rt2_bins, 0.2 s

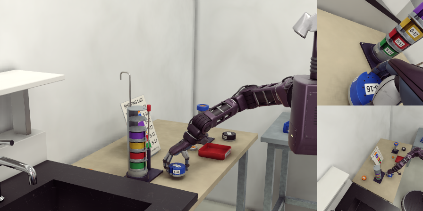R 499 -224 39, -1 0 -100, 96 27 -1, 61, tips 13 5 105, 18 79 105, 3 79 105, -11 74 102, -23 74 92. Base. Camera 356 1291 678, 14 -96 -24, -99 -14 0

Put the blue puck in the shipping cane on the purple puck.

0 131 134 130 128 129 189 109 128 128 128 128 128 128 128 128 128 128 128 128 128 128 128 128 128 128
